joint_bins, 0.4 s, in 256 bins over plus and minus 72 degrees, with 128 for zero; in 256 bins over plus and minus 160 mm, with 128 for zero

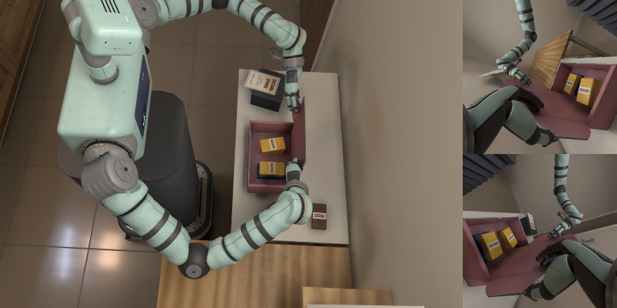R joints 41 41 -18 94 113 -88 -44, 519 -150 197, 36 23 -90, -14 97 19, 45, tips 11 10 104, 18 68 105, 4 67 105. L joints 57 51 -47 92 120 -62 -53, 525 96 196, 36 -24 -90, 19 96 -19, 44, tips 11 -10 105, 18 -66 105, 4 -67 105. Torso joints 306. Base. Camera 330 -521 1250, 0 38 -92, 100 2 1

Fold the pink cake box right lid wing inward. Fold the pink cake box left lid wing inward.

118 125 125 157 72 142 191 138 128 128 128 128 128 128 128 129 128 130 133 116 156 51 146 227 109 128 124 128 128 128 127 127 129 128 128 128 128 128
